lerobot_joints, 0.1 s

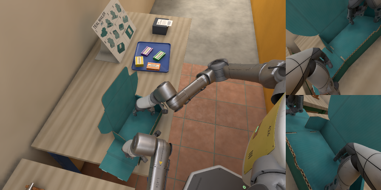R joints 42 35 -62 111 23 -72 46, 612 -57 32, 5 -9 -99, 87 50 -1, 50, tips 11 6 134, 16 96 136, 7 47 80, -11 44 71. L joints 28 39 -46 127 31 -98 60, 512 163 46, -26 2 -97, -96 9 26, 28, tips 15 -20 122, 17 -81 124, 6 -47 80, -11 -43 71. Torso joints 714. Base. Camera 283 445 957, 34 -52 -78, -86 -52 -3
{"right_j1.pos": 42.4, "right_j2.pos": 34.7, "right_j3.pos": -62.2, "right_j4.pos": 110.6, "right_j5.pos": 23.0, "right_j6.pos": -72.3, "right_j7.pos": 46.4, "right_grip.pos": 48, "right_thumb_x.pos": 11.2, "right_thumb_y.pos": 5.7, "right_thumb_z.pos": 134.0, "right_index_x.pos": 16.1, "right_index_y.pos": 96.0, "right_index_z.pos": 135.5, "right_middle_x.pos": 6.7, "right_middle_y.pos": 47.0, "right_middle_z.pos": 79.9, "right_ring_x.pos": -10.8, "right_ring_y.pos": 43.6, "right_ring_z.pos": 70.9, "left_j1.pos": 28.3, "left_j2.pos": 39.5, "left_j3.pos": -46.0, "left_j4.pos": 127.5, "left_j5.pos": 30.8, "left_j6.pos": -98.1, "left_j7.pos": 60.3, "left_grip.pos": 27, "left_thumb_x.pos": 14.7, "left_thumb_y.pos": -19.8, "left_thumb_z.pos": 122.0, "left_index_x.pos": 16.8, "left_index_y.pos": -81.3, "left_index_z.pos": 123.8, "left_middle_x.pos": 6.4, "left_middle_y.pos": -46.8, "left_middle_z.pos": 80.3, "left_ring_x.pos": -10.8, "left_ring_y.pos": -43.4, "left_ring_z.pos": 71.4, "t1.pos": 713.6, "forward.pos": 0.0, "left.pos": 0.0, "turn_left.pos": 0.0}

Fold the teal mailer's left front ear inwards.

{"right_j1.pos": 41.8, "right_j2.pos": 34.5, "right_j3.pos": -63.5, "right_j4.pos": 108.9, "right_j5.pos": 21.6, "right_j6.pos": -69.9, "right_j7.pos": 46.9, "right_grip.pos": 48, "right_thumb_x.pos": 10.8, "right_thumb_y.pos": 5.1, "right_thumb_z.pos": 133.8, "right_index_x.pos": 16.2, "right_index_y.pos": 95.9, "right_index_z.pos": 135.4, "right_middle_x.pos": 6.7, "right_middle_y.pos": 47.4, "right_middle_z.pos": 79.3, "right_ring_x.pos": -10.8, "right_ring_y.pos": 43.5, "right_ring_z.pos": 70.2, "left_j1.pos": 28.3, "left_j2.pos": 39.5, "left_j3.pos": -46.0, "left_j4.pos": 127.4, "left_j5.pos": 30.9, "left_j6.pos": -98.1, "left_j7.pos": 60.3, "left_grip.pos": 27, "left_thumb_x.pos": 14.6, "left_thumb_y.pos": -19.5, "left_thumb_z.pos": 122.0, "left_index_x.pos": 16.8, "left_index_y.pos": -81.3, "left_index_z.pos": 123.7, "left_middle_x.pos": 6.2, "left_middle_y.pos": -46.9, "left_middle_z.pos": 80.0, "left_ring_x.pos": -10.8, "left_ring_y.pos": -43.4, "left_ring_z.pos": 71.5, "t1.pos": 713.2, "forward.pos": 0.0, "left.pos": 0.0, "turn_left.pos": 0.0}
